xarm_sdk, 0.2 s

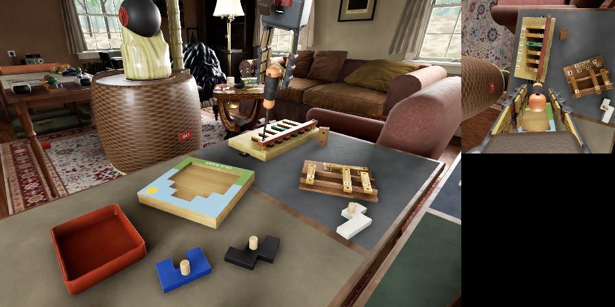R 525 33 248, -21 16 -97, 98 5 -20, 50. Camera 850 -544 348, -57 70 -43, 78 63 -1
arm.set_servo_cartesian([525.4, 33.2, 247.9, -168.2, -9.5, 91.1])
arm.set_gripper_position(323)

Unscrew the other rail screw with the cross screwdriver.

arm.set_servo_cartesian([522.5, 35.4, 236.5, -168.3, -9.5, 91.1])
